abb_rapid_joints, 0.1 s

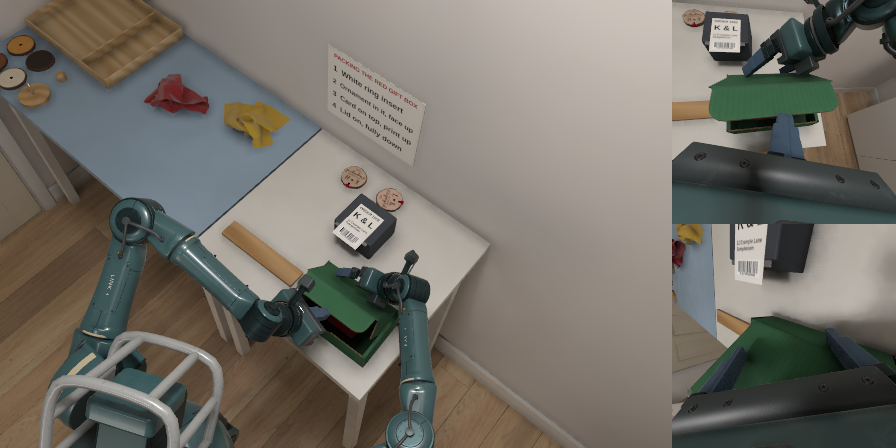R joints 95 17 -97 58 -52 61 9, 603 10 892, 5 64 -77, 40 -72 -57, 110. L joints 126 21 -104 117 -103 70 87, 453 -2 991, 65 -15 -75, -25 -97 -2, 0. Torso joints 266. Base. Camera 59 -347 2215, 40 33 -85, 66 -76 2
T_ROB_R: MoveAbsJ [94.8,17.1,-97.5,57.8,-51.5,61.2,8.5], vmax, fine, tool0;
T_ROB_R: g_MoveTo 109.8;
T_ROB_L: MoveAbsJ [125.5,20.9,-103.7,117.4,-103.0,70.1,86.6], vmax, fine, tool0;
T_ROB_L: g_MoveTo 0.0;
Set_torso [265.7];
Set_base [0.0,0.0,0.0];

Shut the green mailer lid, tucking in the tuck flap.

T_ROB_R: MoveAbsJ [94.7,17.0,-97.5,57.7,-51.5,61.4,8.3], vmax, fine, tool0;
T_ROB_R: g_MoveTo 110.0;
T_ROB_L: MoveAbsJ [124.4,20.9,-103.3,115.4,-103.3,68.2,84.3], vmax, fine, tool0;
Set_base [0.1,0.0,0.0];
